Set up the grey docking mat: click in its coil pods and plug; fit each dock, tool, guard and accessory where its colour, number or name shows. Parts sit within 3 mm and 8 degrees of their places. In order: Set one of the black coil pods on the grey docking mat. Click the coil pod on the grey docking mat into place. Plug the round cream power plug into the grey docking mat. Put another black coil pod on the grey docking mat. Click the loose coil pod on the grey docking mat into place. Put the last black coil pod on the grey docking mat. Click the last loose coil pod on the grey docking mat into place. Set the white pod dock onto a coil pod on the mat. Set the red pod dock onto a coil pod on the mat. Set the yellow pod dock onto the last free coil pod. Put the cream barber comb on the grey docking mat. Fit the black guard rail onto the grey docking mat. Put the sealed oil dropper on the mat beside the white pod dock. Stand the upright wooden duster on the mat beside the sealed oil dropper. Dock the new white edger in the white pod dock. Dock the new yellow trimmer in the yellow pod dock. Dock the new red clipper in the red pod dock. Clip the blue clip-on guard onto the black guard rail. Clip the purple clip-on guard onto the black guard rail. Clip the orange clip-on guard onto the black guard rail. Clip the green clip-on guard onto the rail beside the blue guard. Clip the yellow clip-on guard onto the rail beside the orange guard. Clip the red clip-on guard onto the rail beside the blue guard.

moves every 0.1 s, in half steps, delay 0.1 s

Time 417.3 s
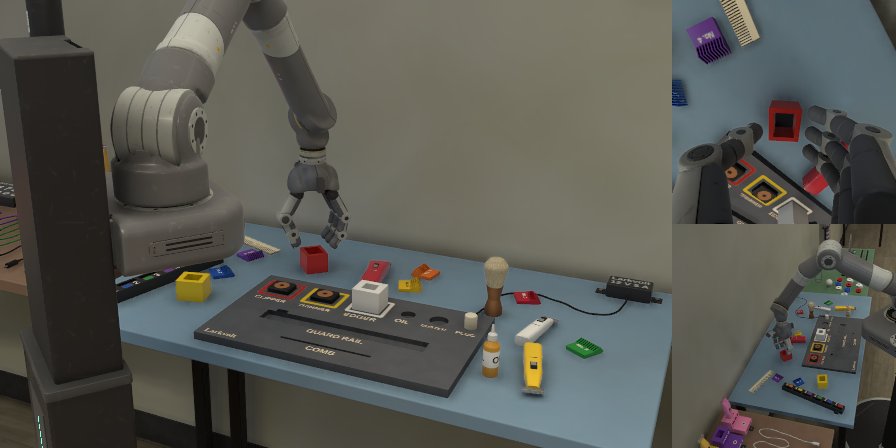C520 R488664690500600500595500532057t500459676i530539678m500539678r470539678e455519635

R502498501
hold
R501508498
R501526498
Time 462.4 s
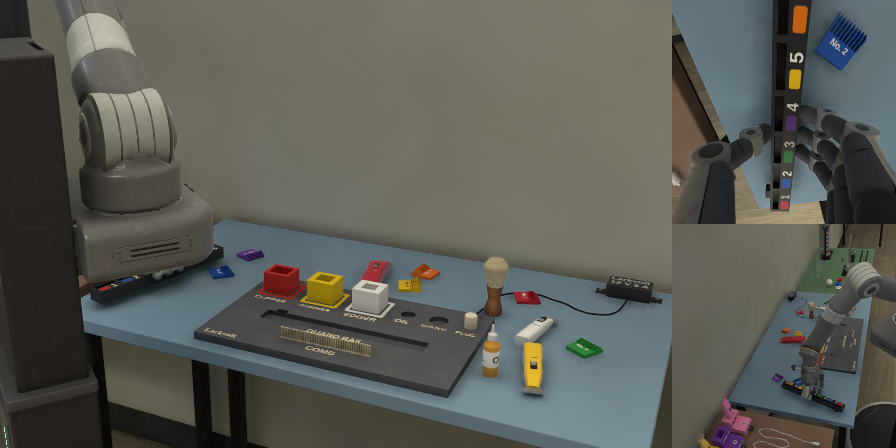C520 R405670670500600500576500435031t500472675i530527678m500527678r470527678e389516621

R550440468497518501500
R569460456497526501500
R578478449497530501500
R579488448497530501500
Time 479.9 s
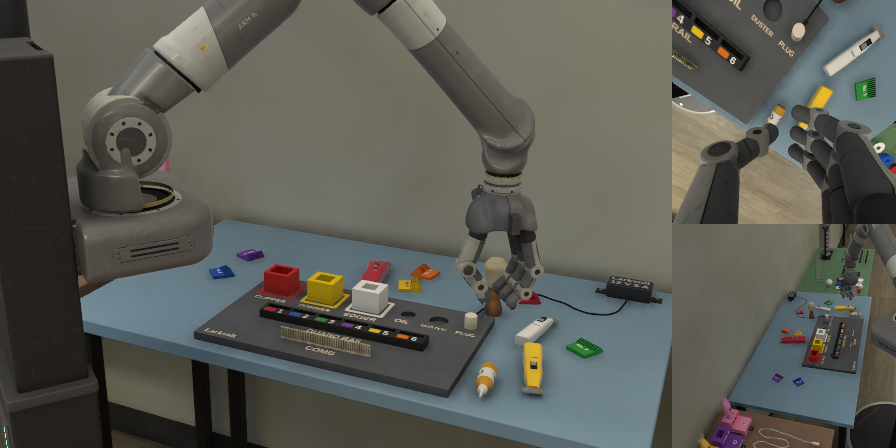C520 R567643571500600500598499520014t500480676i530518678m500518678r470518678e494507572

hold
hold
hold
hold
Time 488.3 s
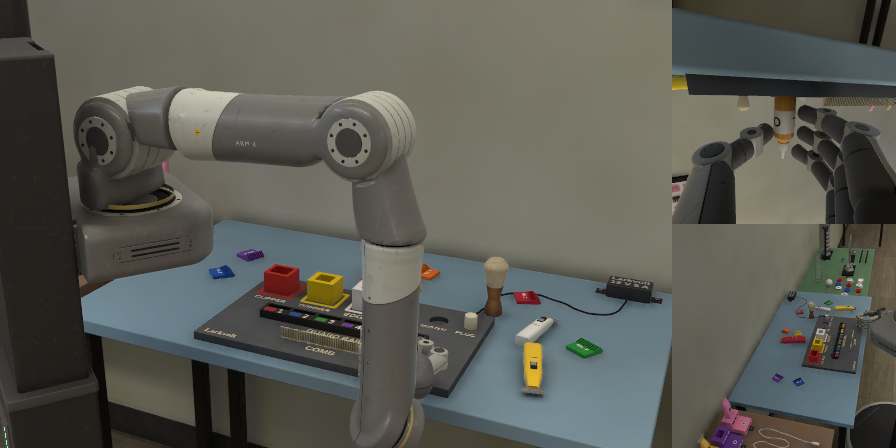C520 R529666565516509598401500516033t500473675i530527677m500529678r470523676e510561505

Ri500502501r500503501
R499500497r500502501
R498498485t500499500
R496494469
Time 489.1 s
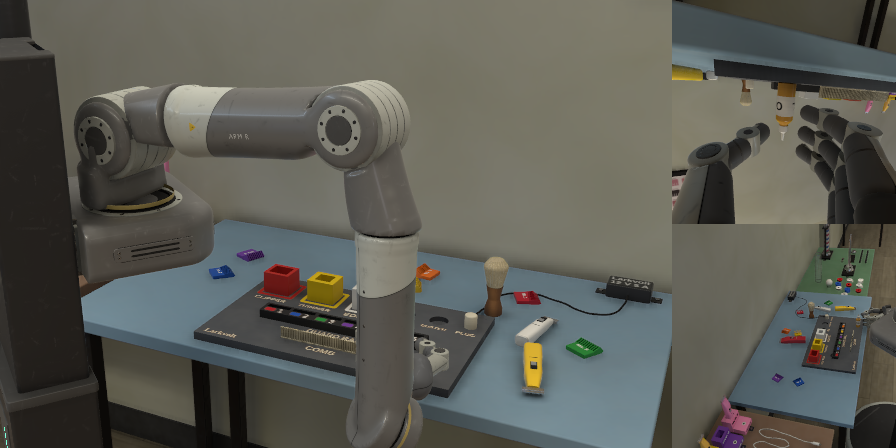C520 R528661556517512598401505516038t500468676i530530678m500529678r470529678e507555501

R502474515449480445500
R501478514449476445500
R502480513451472446500
R503480514449468450500
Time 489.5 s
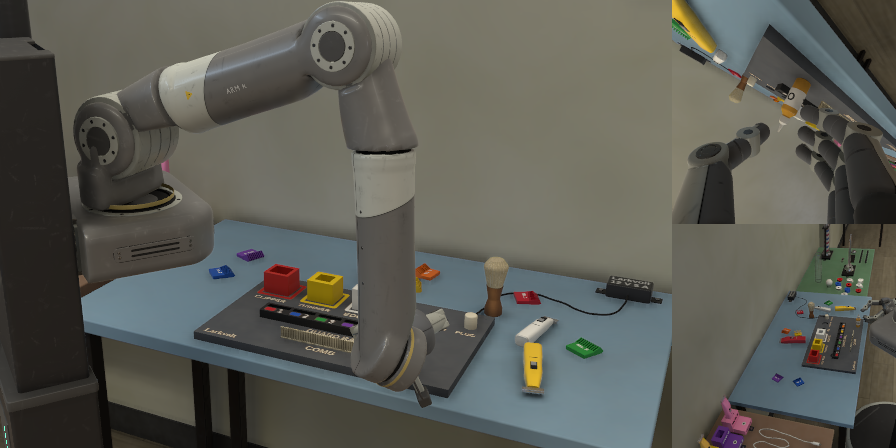C520 R528656557515540590411546494038t500468676i530530678m500529678r470529678e505531512

R502482515449462452500
R502482515450458455500e463416569
R502482515451456461500
R502480515452452463500
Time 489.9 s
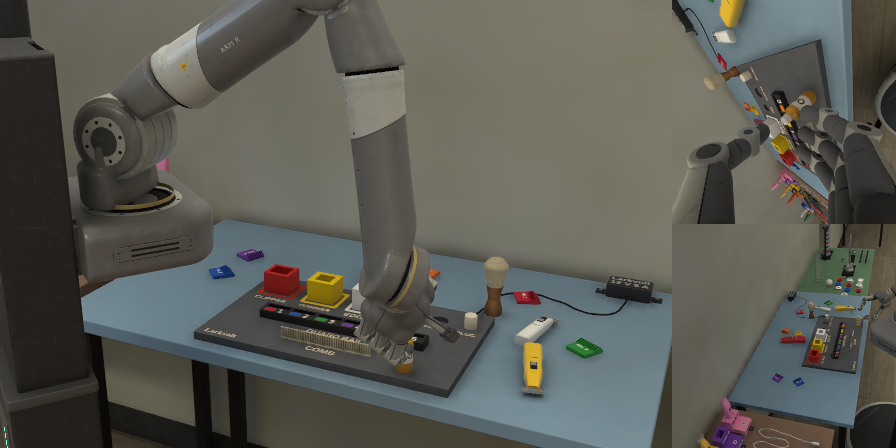C520 R528652560512567573442565451038t500468676i530530678m500529678r470529678e498511527

R501482517453448466500
R504484517452444471500
R504484517454442476500
R502484515455440482500
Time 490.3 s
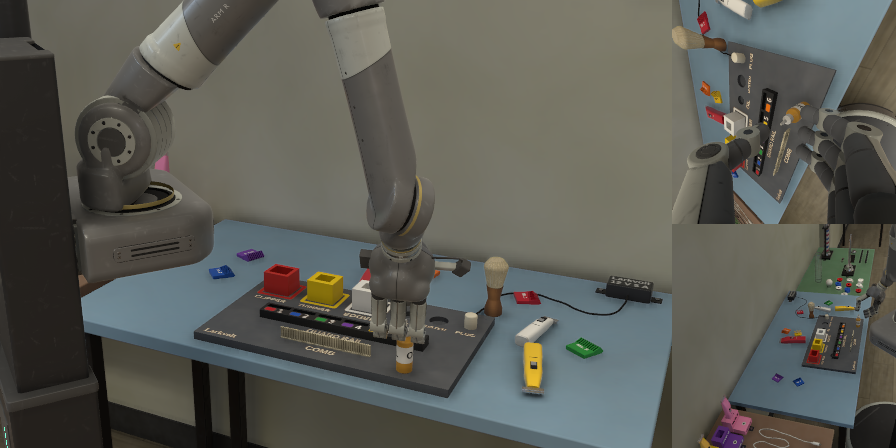C520 R529649563508587549486550414038t500468676i530530678m500529678r470529678e488498543

R502486515457440485500
R502488515460442489500
R502490515461444495500
R502494515462444500500
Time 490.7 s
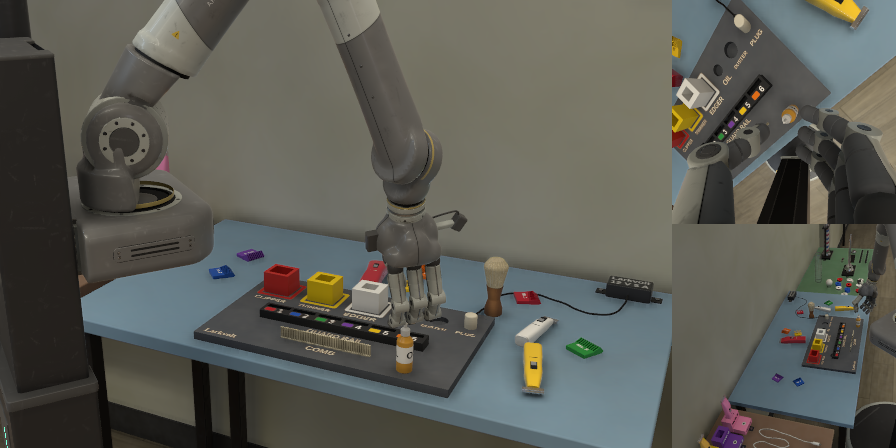C520 R529646565504598521533519407038t500468676i530530678m500529678r470529678e480492560

R503504511471458501500
R501516506483476501500
R500514500492490502500
R498506499
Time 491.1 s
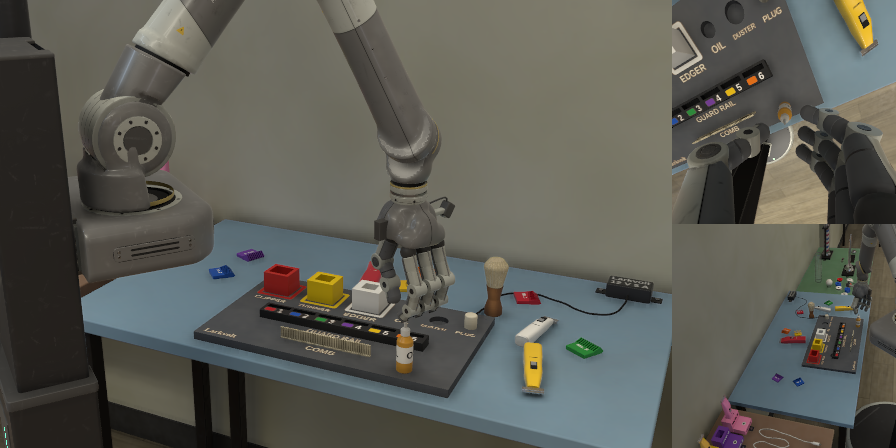C520 R530646568501600501561501421038t500468676i530530678m500529678r470529678e477493574

R498502499
hold
hold
hold
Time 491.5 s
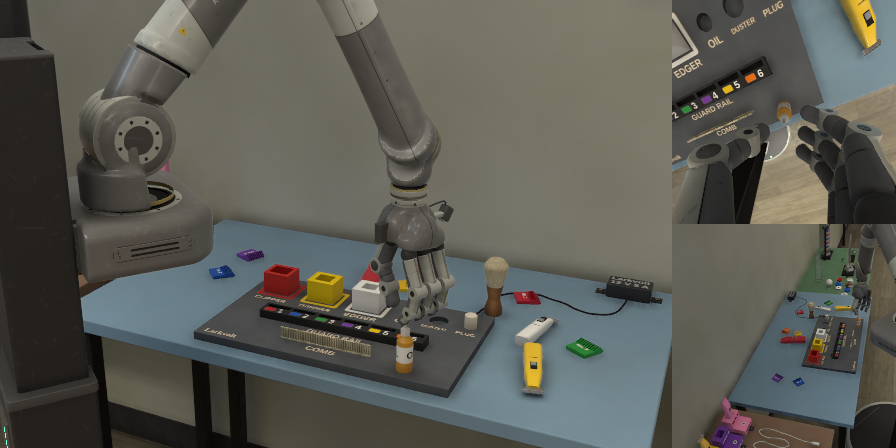C520 R530647567500600500562500421038t500468676i530530678m500529678r470529678e478494575

R502516501
R503536502
R503556499
R501564498
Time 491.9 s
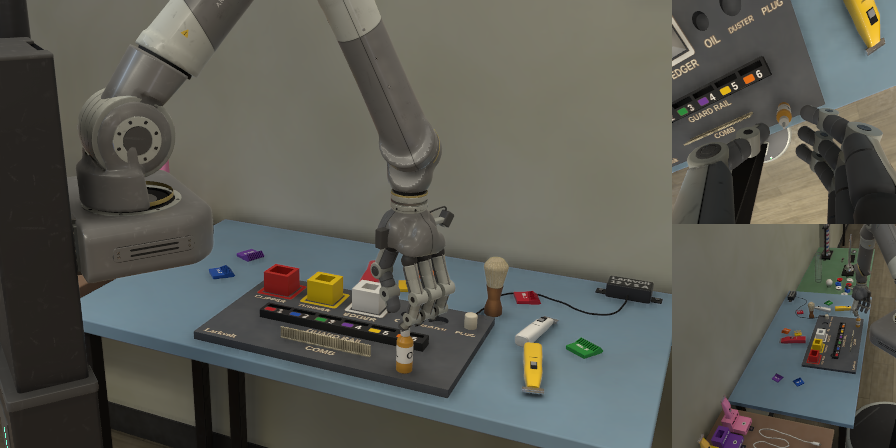C520 R530651568500600500562500421038t500468676i530530678m500529678r470529678e481496575

R498556499
R499542502
R500522500
hold
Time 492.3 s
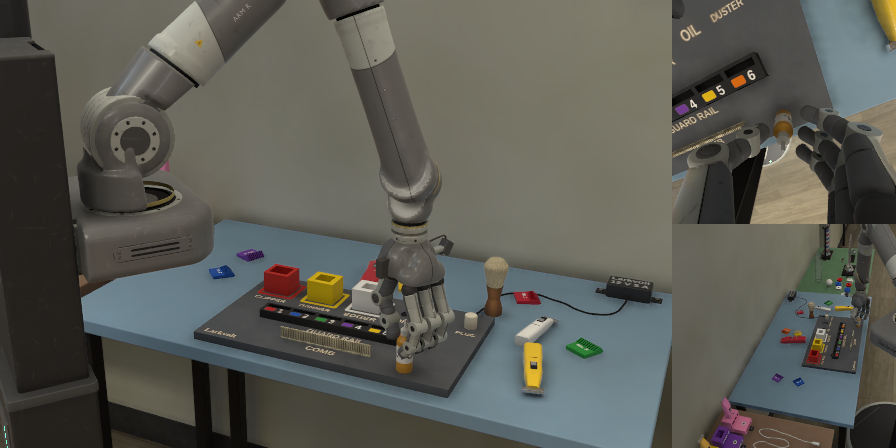C520 R530663567500600500562500421038t500468676i530530678m500529678r470529678e490504575

hold
hold
Rt500504500i500495500m500496500r500496500
Rt500512500i500488500m500488500r500489500
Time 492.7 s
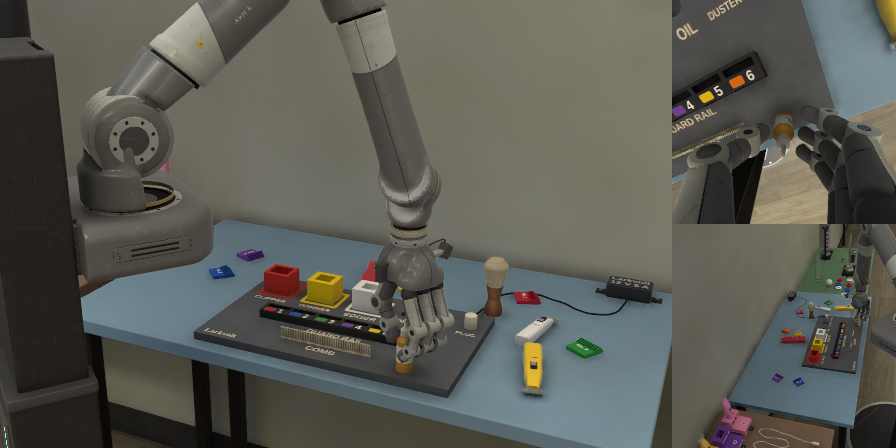C520 R530664567500600500562500421038t500468676i530530678m500529678r470529678e490504575

R500500500t500503499i500498499m500498499r500499499
Rt500502500i500497500m500498500r500498500
Ri500495500m500499500r500496500
Ri500495500m500500501r500496500
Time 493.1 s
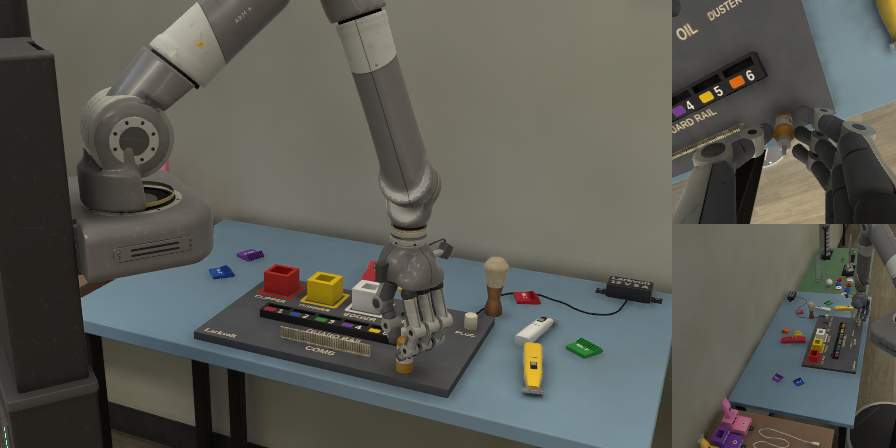C520 R530664567500600500562500421027t500474676i530524678m500524678r470524678e490504575

Ri500495500m500501500r500495500
Rt500502499i500499499m500498499r500501500
Rt500505499i500498499m500496499r500499500
Rt500508498i500497499m500494499r500498499
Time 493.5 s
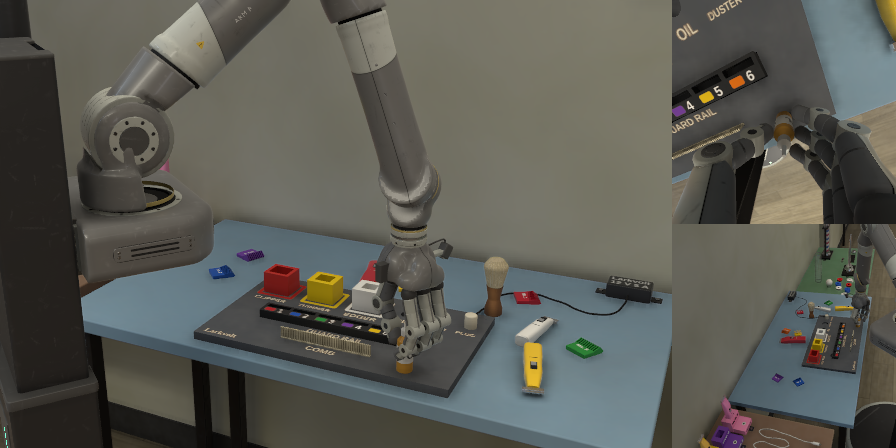C520 R530664567500600500562500421027t500474676i530518678m500524678r470520678e490504575

R500498500t500508498
R500490500m500494498r500497499
R500480500i500498500m500492498
R500466500
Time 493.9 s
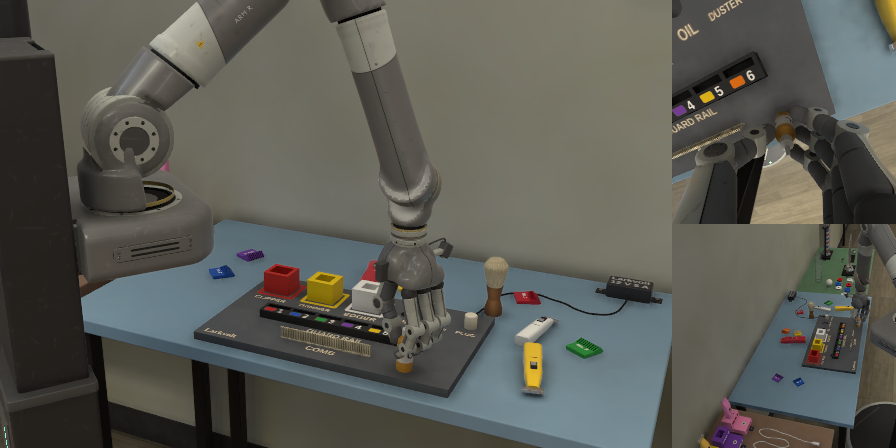C520 R530663567500600500562500421023t500477675i530515677m500524679r470518677e490504575

R499456502r500499500
R499460502m500491497
R498474499
R501490498499498502500
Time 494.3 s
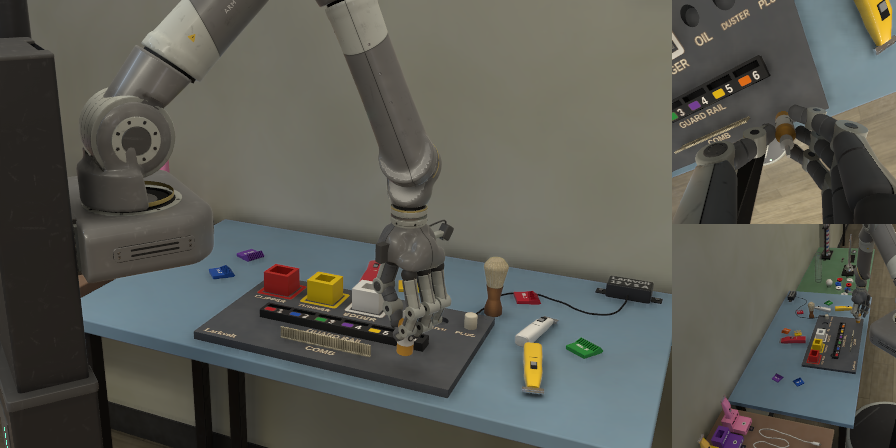C520 R530655568501600500561500421023t500477675i530514677m500524679r470517677e484498575

hold
hold
hold
R500498500 B501500501
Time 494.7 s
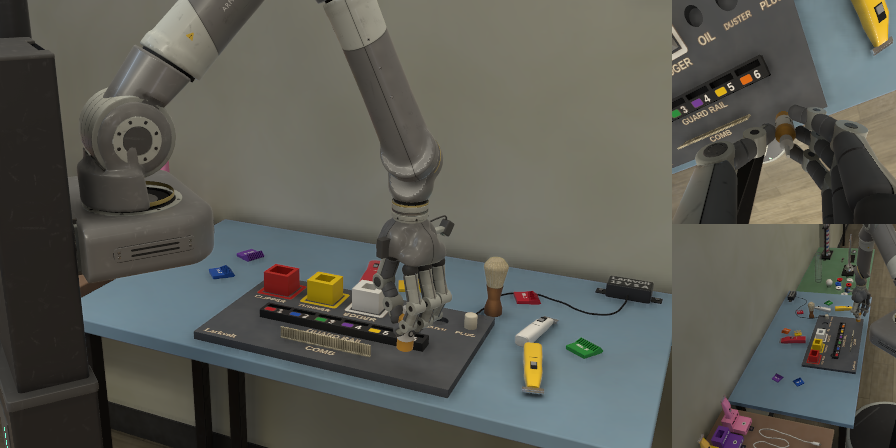C520 R530654567500600500562500422023t500477675i530514677m500524679r470516677e483498575

B507500511
B518500528
R501502506 B528501545
B533502554
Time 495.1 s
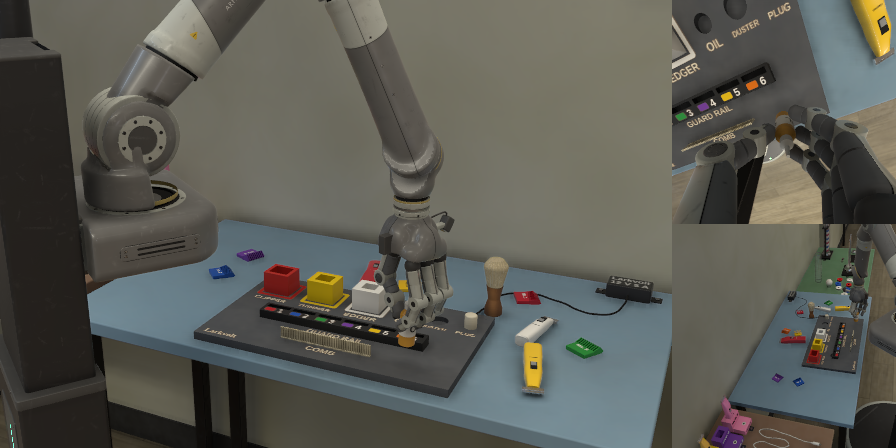C520 R532653573500600500565500424023t500477675i530514677m500524679r470516677e485498580

B533502553
B527501541
B516500524
hold
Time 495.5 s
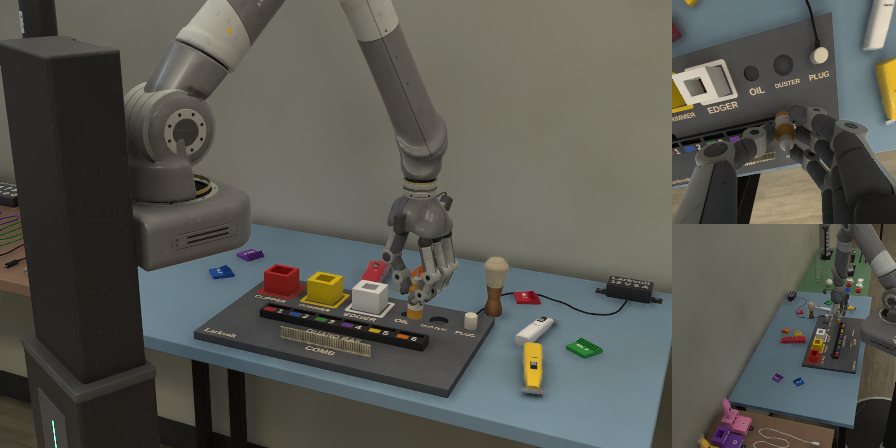C520 R537654600500600500576500435023t500477675i530514677m500524679r470516677e489498598

R499498494
hold
hold
hold
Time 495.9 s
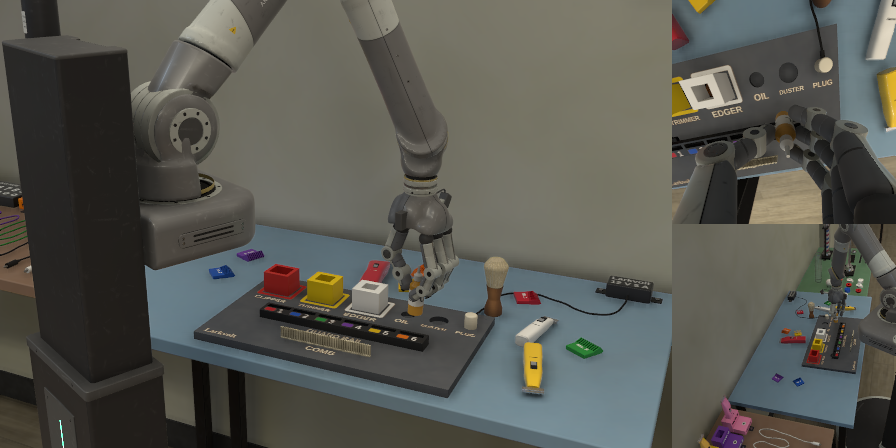C520 R538653602500600500577500436023t500477675i530514677m500524679r470516677e490498600

hold
R498498499
hold
hold
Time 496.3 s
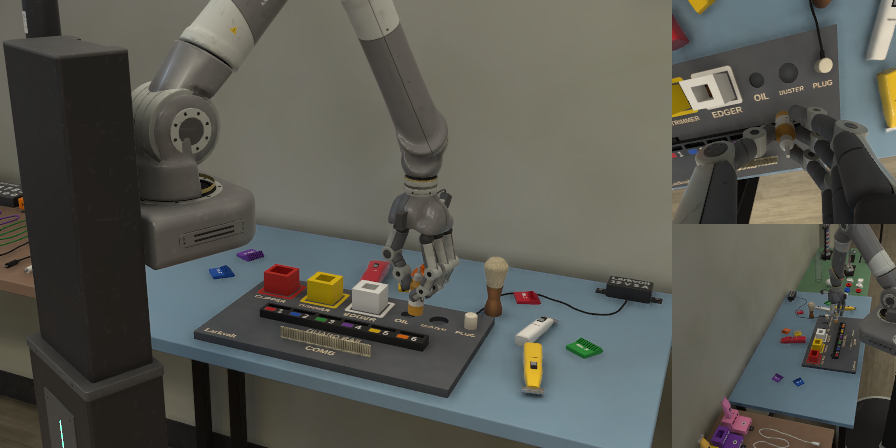C520 R538653602500600500577500436023t500477675i530514677m500524679r470516677e490498600

R499492506500498500500
R498490518500494500500
R497504543500484500500
R497522566500476500500
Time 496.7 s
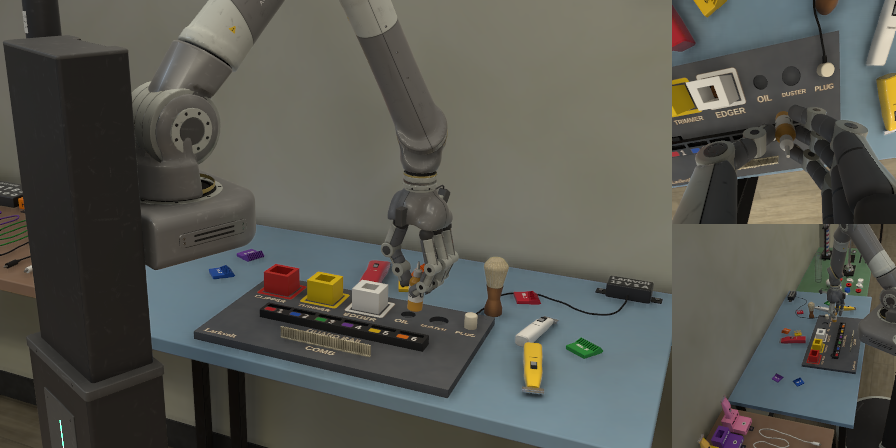C520 R537652605500600500579500439023t500477675i530514677m500524679r470516677e489497600

R498534576500474500500
R494538571500474500500
R494532548500482500500
R499522525501492498500
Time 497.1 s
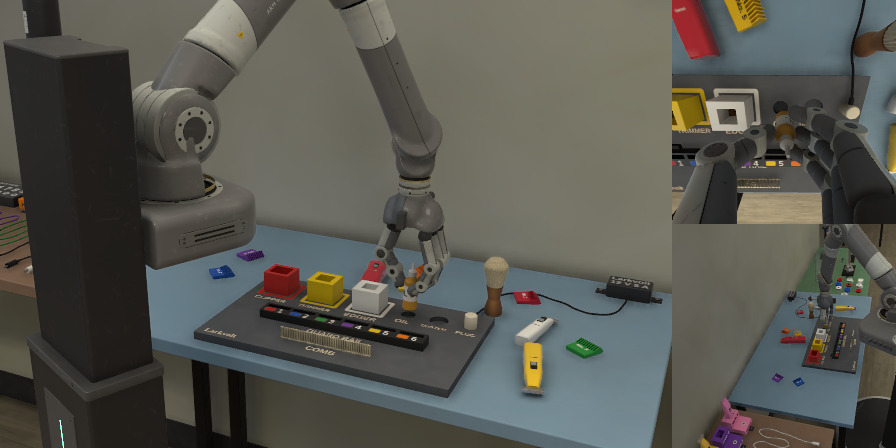C520 R536660620500600499590500456023t500477675i530514677m500524679r470516677e490503609

R502510508
R500502500
R498500499502500501500
hold
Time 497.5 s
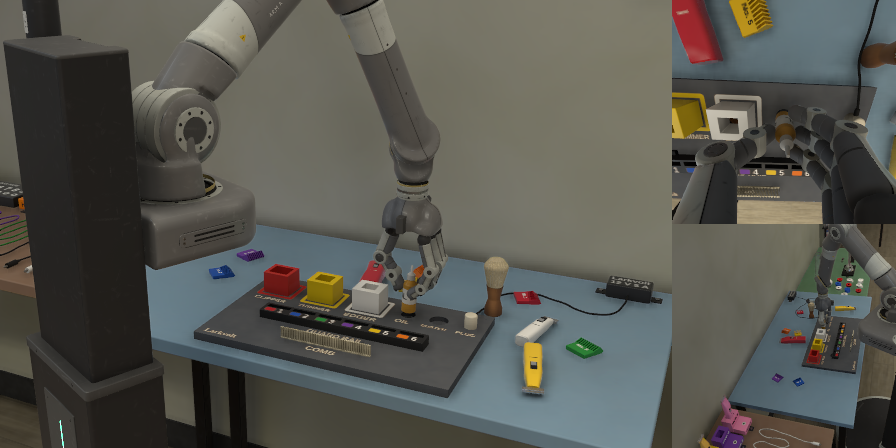C520 R536662622500600500590500457023t500477675i530514677m500524679r470516677e491506611

hold
R498502499500500496500
R497506498501500491500
R496508500501500491500
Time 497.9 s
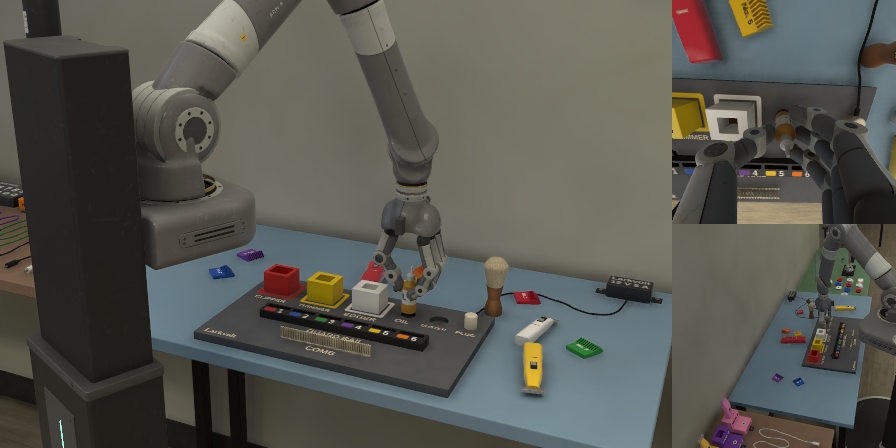C520 R536662622502600501590498457023t500477675i530514677m500524679r470516677e491505610

R498512499
R500516500
R500516500
R500510500
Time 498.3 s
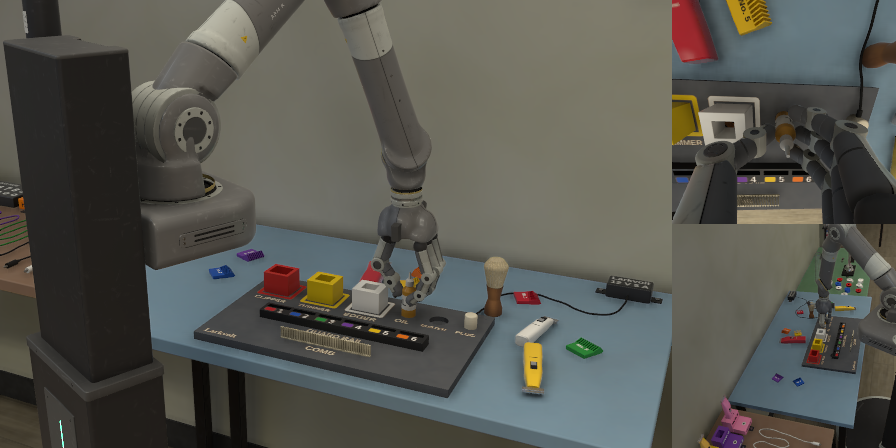C520 R536666622505600501590496457023t500477675i530514677m500524679r470516677e492506611

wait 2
Rt500504499m500492498
Rt500501500m500497499
Rt500499500i500501500m500501500r500501500
Rt500498500i500503500m500502500r500503500
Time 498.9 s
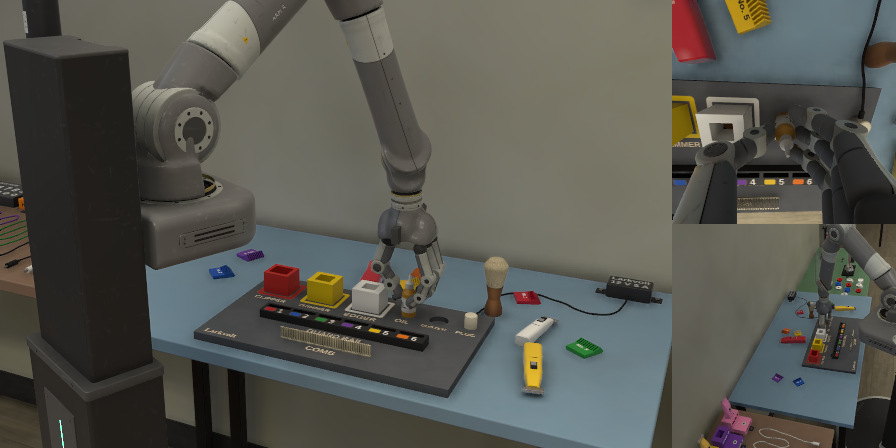C520 R536666622505600501590496457024t500477675i530514677m500524679r470516677e493507611

Rt500497500i500504500m500503500r500504500
Rt500496500i500505500m500504500r500505500
Rt500493500i500512501m500505500r500509501
Rt500495500i500511501m500503499r500509501
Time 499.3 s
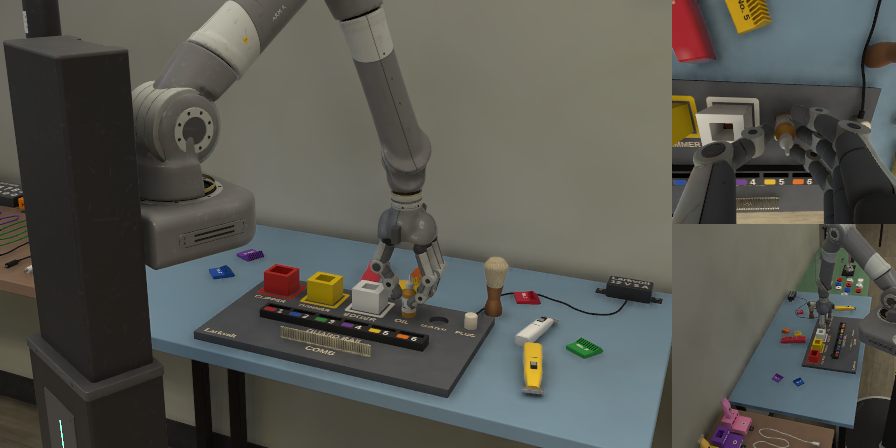C520 R536666622505600501590496457030t500474676i530518677m500527679r470520677e493507611

Rt500496500m500501499
Ri500504500
R500498500
R500488500
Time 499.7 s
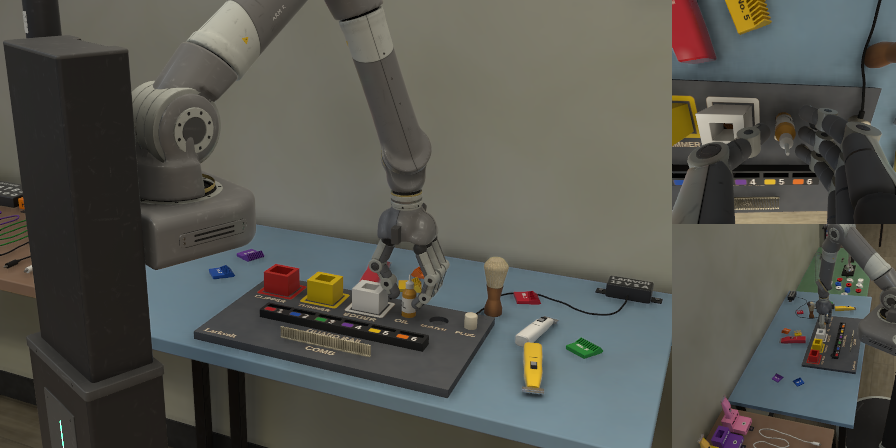C520 R536666622505600501590496457038t500469676i530528678m500530678r470528678e493507611

R500478500
R500474500
R498476499
R500486500
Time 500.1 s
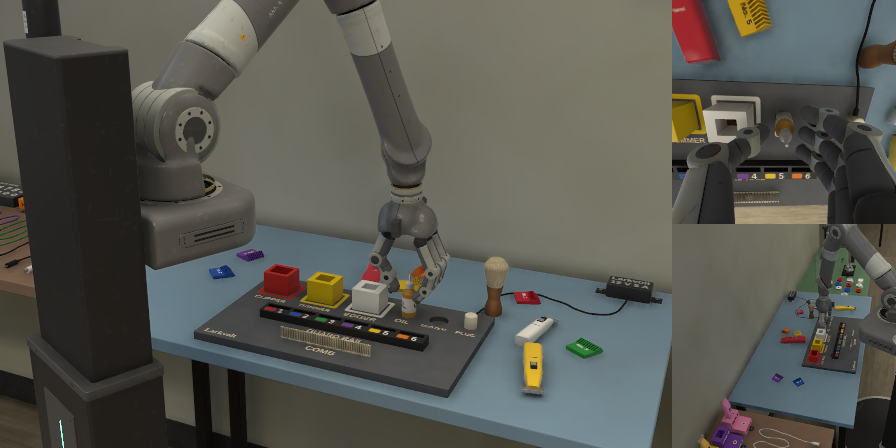C520 R536662622505600501590496457038t500468676i530529678m500530678r470529678e490505610

R500496500
hold
hold
R500484500t500495500i500505500m500504500r500505500
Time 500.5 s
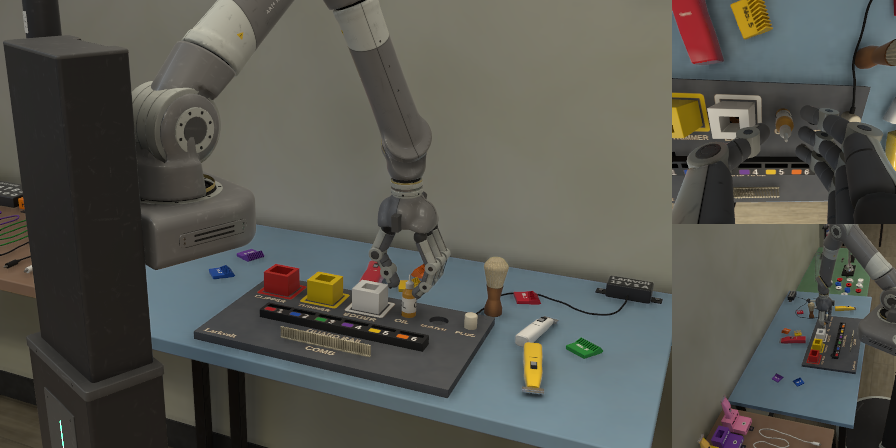C520 R536661622505600501590496457038t500468676i530529678m500530678r470529678e489503610

R506466501498498499500t500491500i500509500m500509500r500510500
R527444505498488499500
R553430514499478502500
R583438518498466503500
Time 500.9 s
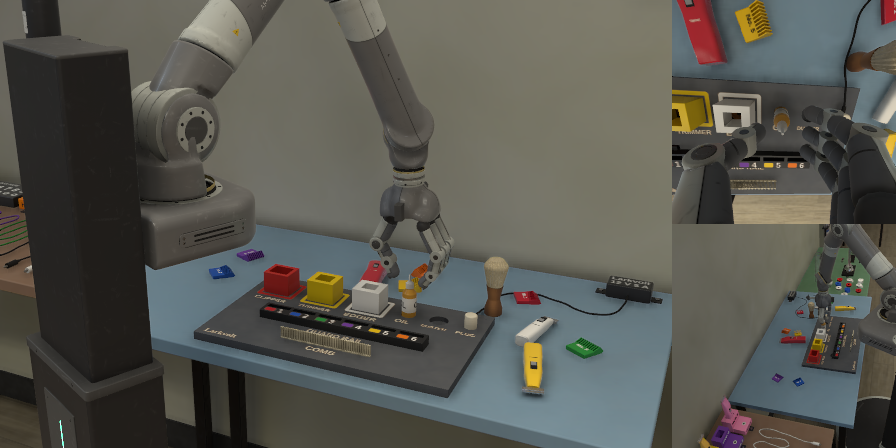C520 R538653623506600500592495461052t500462676i530536678m500537678r470537678e485500609

R604456522497458505500
R615470526497454505500
R617478527500452504500
R607490524501454503500
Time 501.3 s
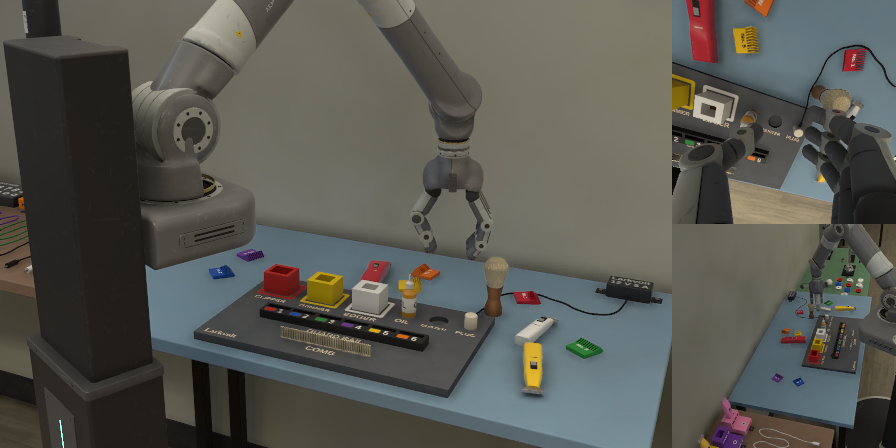C520 R560642628502600500600498491056t500460676i530538678m500539678r470539678e492503606

R596504519499460502500
R560520513500476500500
R522528506
R502518501
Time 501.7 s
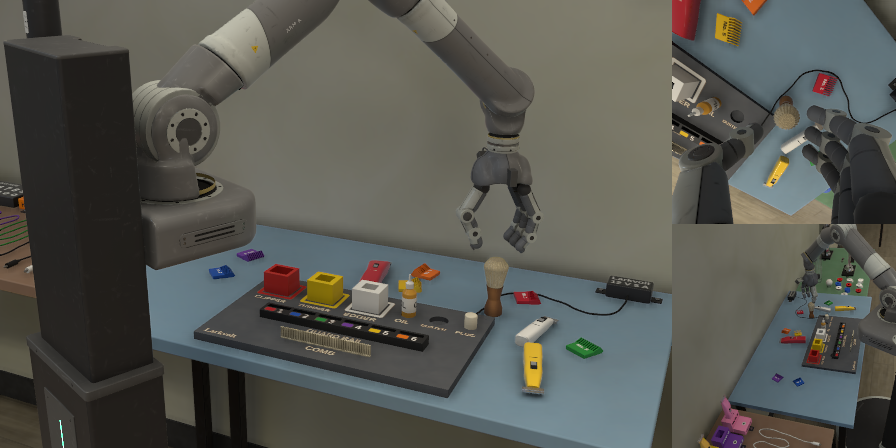C520 R579643632499600499598501519056t500460676i530538678m500539678r470539678e505515605

R498506499501500498500
hold
hold
R500514500
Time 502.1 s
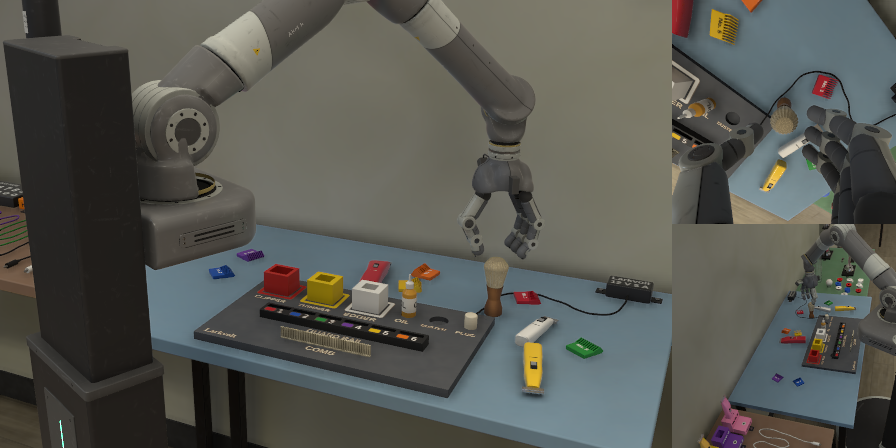C520 R580646632500600500598500520056t500460676i530538678m500539678r470539678e506516605

R500530500
R503548499
R500560500
R500566500
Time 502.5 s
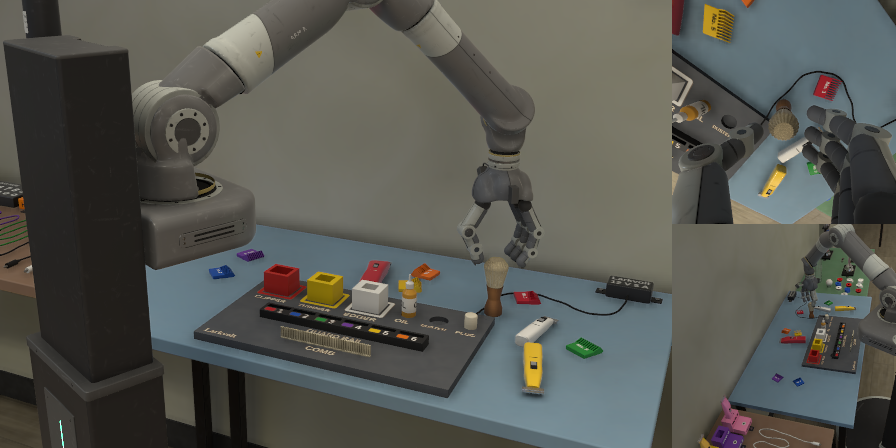C520 R580652632500600500598500520056t500460676i530538678m500539678r470539678e508520606

R500564500
R500552500
R500536500
R498518499
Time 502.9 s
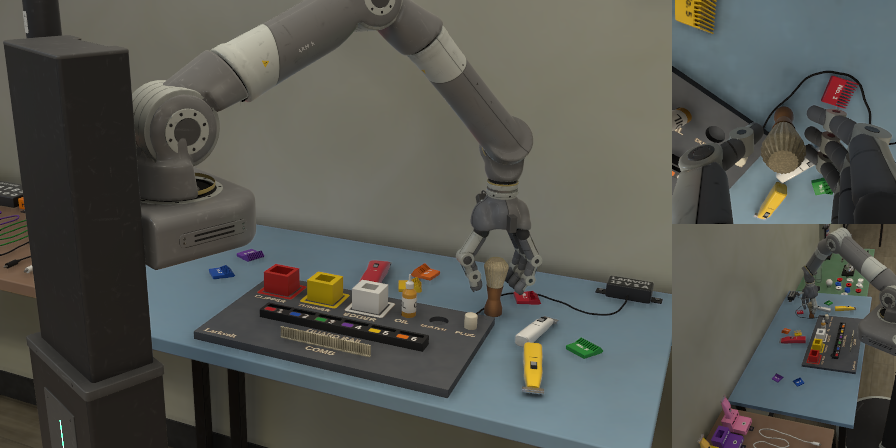C520 R580666632500600500598500520056t500460676i530538678m500539678r470539678e512529608

hold
hold
hold
hold
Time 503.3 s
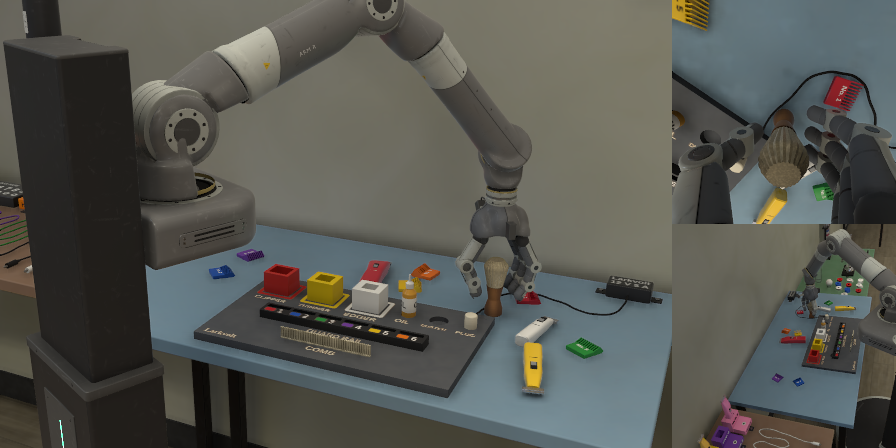C520 R580668632500600500598500520056t500460676i530538678m500539678r470539678e513530608

Rt500508500i500492500m500492500r500492500
Rt500512500i500488500m500488500r500488500
Rt500512500i500488500m500488500r500488500
Rt500512500i500488500m500488500r500489500
Rt500501500i500499500m500499500r500500501
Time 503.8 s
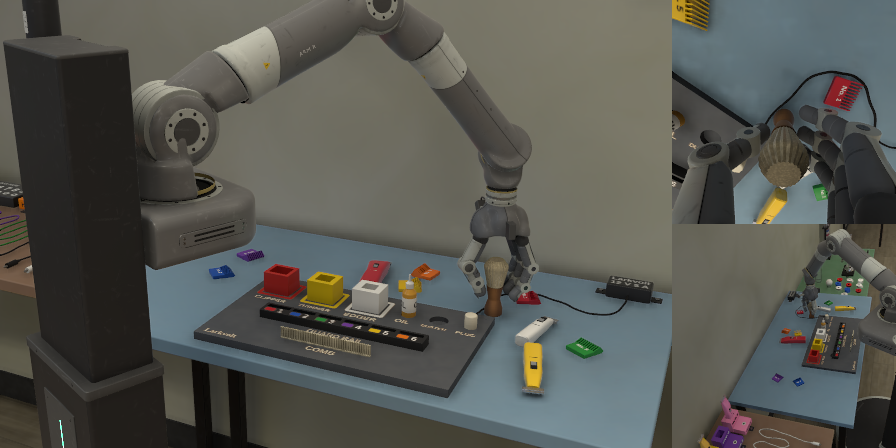C520 R580668632500600500598500520034t500470676i530527678m500527678r470527678e513530608

Rt500504499i500498500m500498500r500498500
Rt500506498i500498499m500497499r500498499
Rt500509498i500495499m500495499r500495499
R500494500t500507498
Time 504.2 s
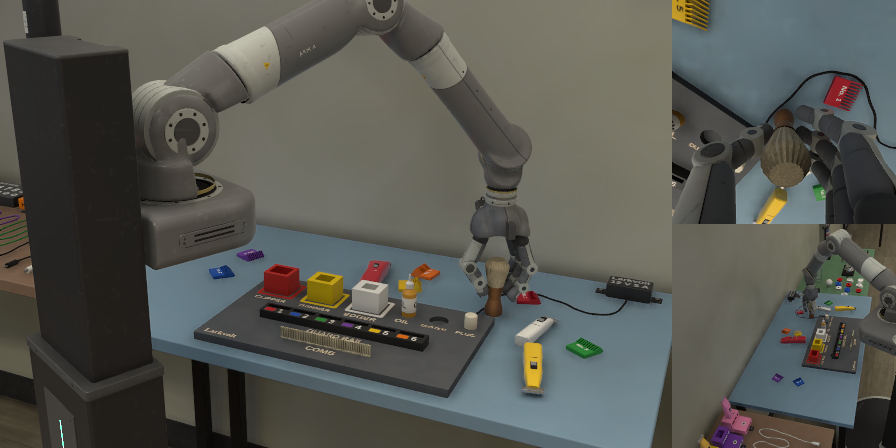C520 R580668632500600500598500520028t500475675i530523678m500525678r470524678e513530608

R498482499500498500500m500494498
R487466494500486500500i500498500m500492498r500498500
R467452482500466500500t500505499
R446450469500446500500
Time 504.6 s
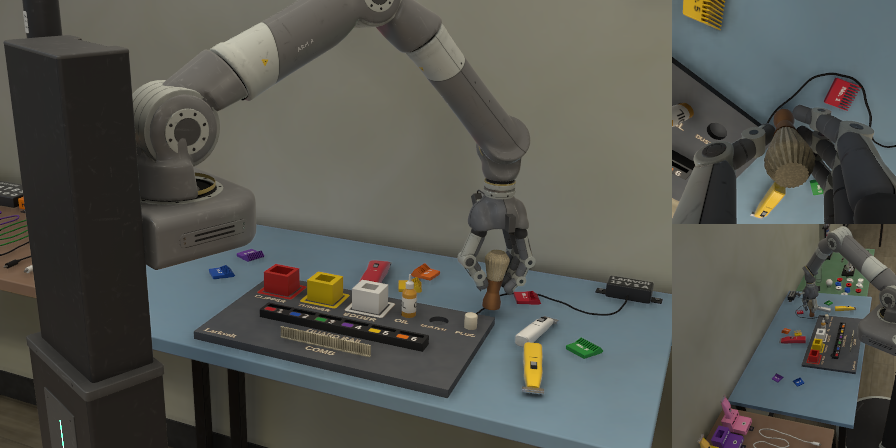C520 R578663631500600500596500528027t500476675i530520677m500526679r470520677e512526607

R430464461500432500500
R423478457499422502500
R423486457499420502500t500506499i500499500m500491498r500499500
R428500460499426502500
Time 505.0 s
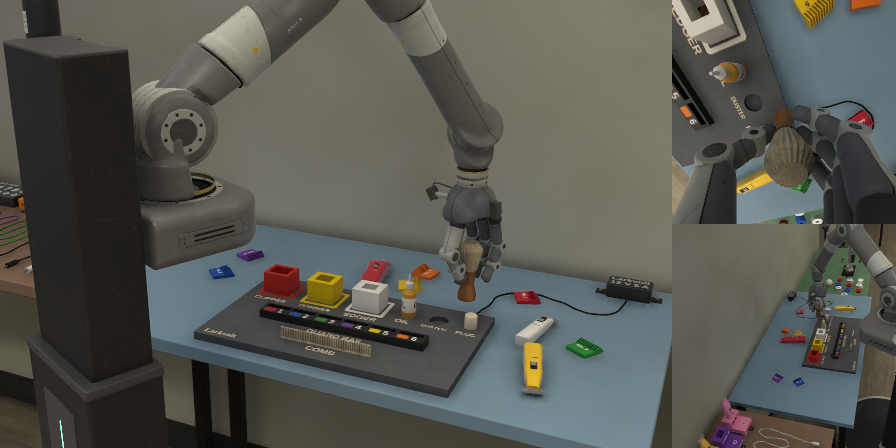C520 R562655622501600500567499574026t500476675i530519677m500526679r470520677e506511597

R438518464499438502500
R458530477499458502500t500506498i500499499m500489497r500499499
R482532491499482502500
R497524498499496502500
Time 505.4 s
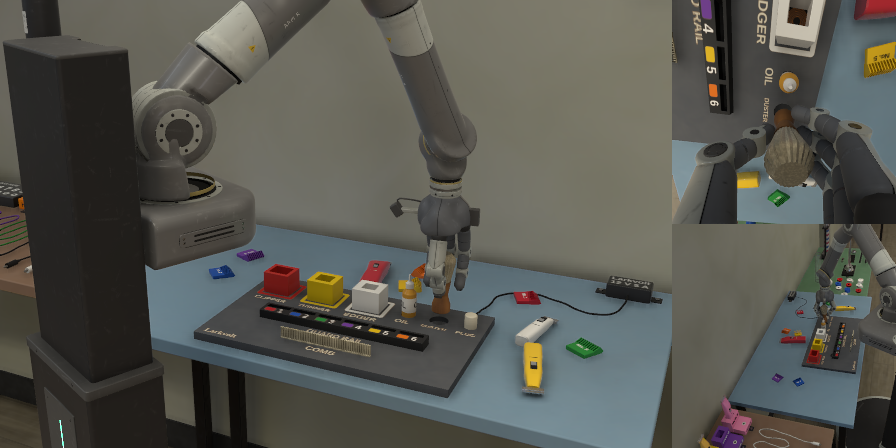C520 R551660616501600500533500595026t500477676i530518677m500526679r470518677e505506590

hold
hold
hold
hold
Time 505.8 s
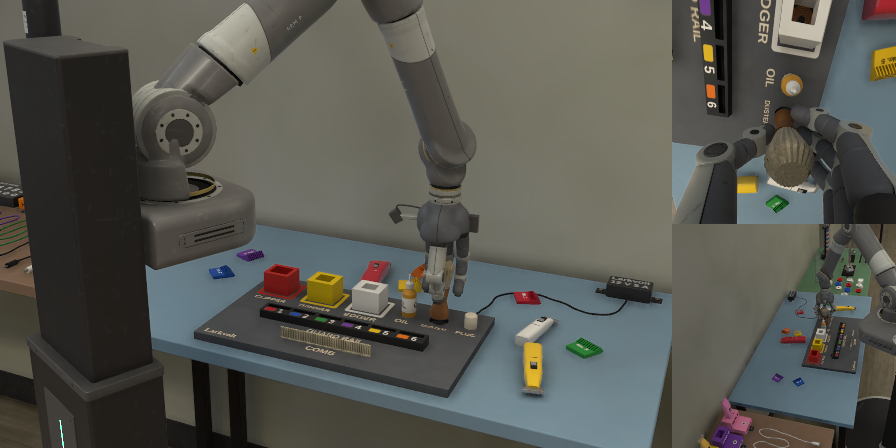C520 R551662616500600500532500595026t500477676i530517676m500526679r470518676e506508591

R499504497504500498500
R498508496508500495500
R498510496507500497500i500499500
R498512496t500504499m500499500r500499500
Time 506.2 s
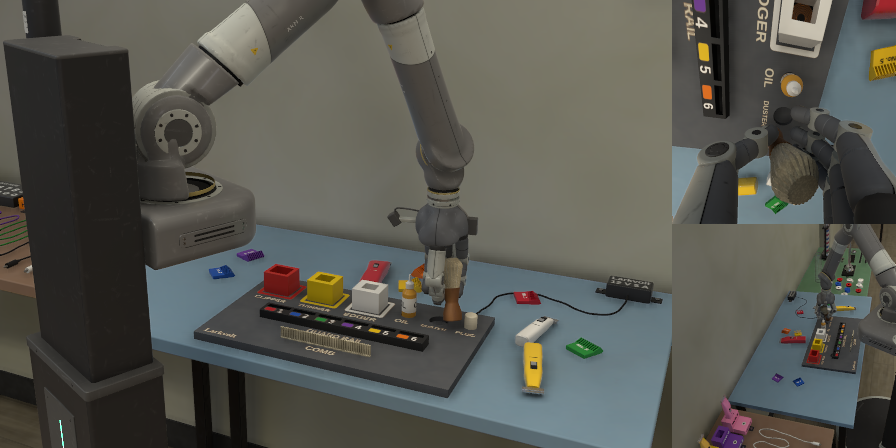C520 R550663615502600503532496595013t500481674i530517676m500517676r470518676e507508589

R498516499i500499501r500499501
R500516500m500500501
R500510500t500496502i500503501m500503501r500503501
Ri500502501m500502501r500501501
